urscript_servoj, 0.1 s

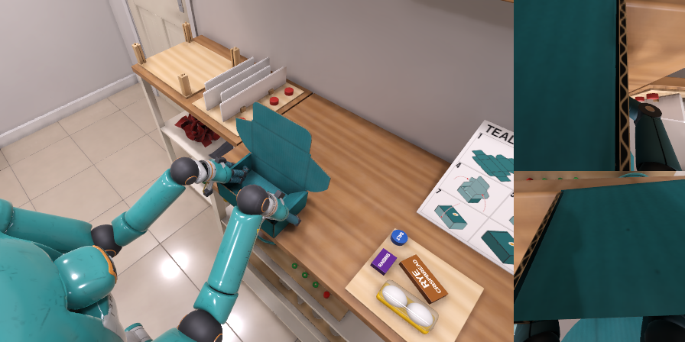R joints 51 -1 -4 84 -3 -91 -73, 625 -91 886, 55 4 -84, -4 100 2, 58, tips 0 -34 145, 12 44 147, -12 39 147. L joints 41 -6 -3 96 -16 -77 -75, 626 106 908, 77 1 -64, -2 100 -1, 5, tips 0 16 145, 12 -6 146, -12 -6 146. Torso joints 478. Base. Camera 247 -405 1646, 43 49 -76, 72 -69 -4
servoj([0.8859, -0.0151, -0.0710, 1.4715, -0.0491, -1.5805, -1.2815]) # right
rq_move(138) # right
set_thumb([0.000, -0.034, 0.145]) # right
set_index([0.012, 0.044, 0.147]) # right
set_middle([-0.012, 0.039, 0.147]) # right
servoj([0.7103, -0.1107, -0.0602, 1.6726, -0.2758, -1.3436, -1.3053]) # left
rq_move(244) # left
set_thumb([0.000, 0.016, 0.145]) # left
set_index([0.012, -0.006, 0.146]) # left
set_middle([-0.012, -0.006, 0.146]) # left
set_torso([0.478])
set_base([0.000, 0.000, 0.0000])

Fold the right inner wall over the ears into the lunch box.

servoj([0.8837, -0.0095, -0.0687, 1.4720, -0.0470, -1.5797, -1.2859]) # right
rq_move(174) # right
set_thumb([0.000, -0.029, 0.145]) # right
set_index([0.012, 0.039, 0.147]) # right
rq_move(255) # left
set_thumb([0.000, 0.008, 0.142]) # left
set_index([0.012, -0.003, 0.144]) # left
set_middle([-0.012, 0.001, 0.144]) # left
